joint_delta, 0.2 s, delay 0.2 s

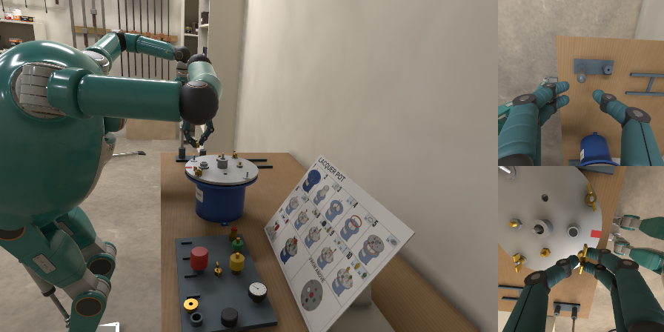R joints 101 44 -61 110 -87 100 79, 414 -38 245, 1 0 -100, -98 -17 -1, 6, tips 0 -12 146, 12 14 147, -12 9 146. L joints 94 108 -75 115 -75 83 28, 395 423 248, 1 0 -100, 100 -1 1, 34, tips 0 26 145, 12 -25 147, -12 -25 146. Torso joints 435. Base. Camera 296 -1024 561, 27 89 -37, 96 -26 9

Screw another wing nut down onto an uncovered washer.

R512410468445465480547494t500507497i500490497m500496499 L501501501500501500500499t500500500i500500499m500500500
